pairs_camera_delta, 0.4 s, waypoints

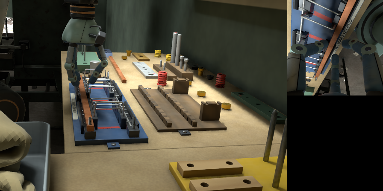R -156 -43 859, -7 95 29, -99 -3 -13, 33, tips 0 -25 146, 21 12 147, -21 12 147. Base. Camera 304, 7 -95 -30

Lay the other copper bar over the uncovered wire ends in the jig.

position x=+14 y=-44 z=+45 rotation rx=-2.6 ry=+27.8 rz=+8.3 thumb thumb_x=+0 thumb_y=+0 thumb_z=+0 index index_x=+0 index_y=+0 index_z=+0 middle middle_x=+0 middle_y=+0 middle_z=-1 | base forward=+0 left=+0 turn_left=+0.0
